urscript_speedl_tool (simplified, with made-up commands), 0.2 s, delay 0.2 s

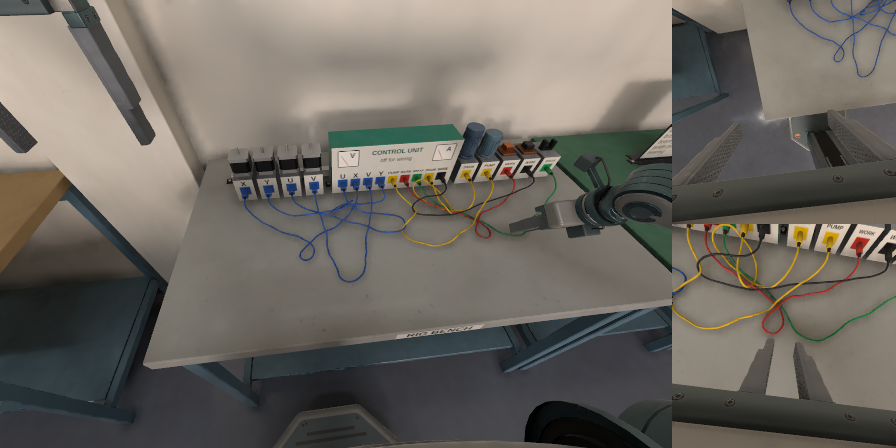R 451 494 421, -6 87 50, 99 0 12, 30. L -302 172 290, 0 100 0, 99 0 12, 128. Base. Camera 595, 0 75 66, 100 0 0

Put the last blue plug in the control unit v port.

right: speedl(in_tool([-0.003, 0.012, -0.013, 0.00, 0.00, 0.00]), a=5)
right: rq_move(196)
left: speedl(in_tool([0.000, 0.000, 0.000, 0.00, 0.00, 0.00]), a=5)
left: rq_move(0)
set_base([0.000, 0.000, 0.00])
